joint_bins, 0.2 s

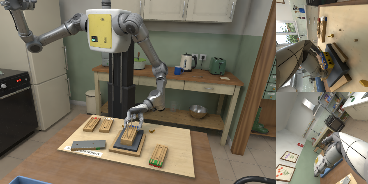R joints 43 44 -1 119 -106 61 -80, 556 -82 1474, 5 100 -3, 98 -6 -18, 104, tips 9 -10 133, 25 112 135, 7 113 135, -11 113 131. L joints -35 19 16 94 -81 45 25, 330 440 848, 72 27 -64, -36 93 -1, 38, tips 12 -12 134, 17 -84 136, 7 -48 68, -11 -47 60. Torso joints 903. Camera 1005 912 1370, -78 -51 -35, -56 83 4

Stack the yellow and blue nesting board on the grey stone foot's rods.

128 128 128 128 128 128 128 255 128 128 128 128 128 128 128 128 128 128 128 128 128 128 128 128 128 128 128 97 128 130 128 128 127 128 128 128 128 128 128 128 128
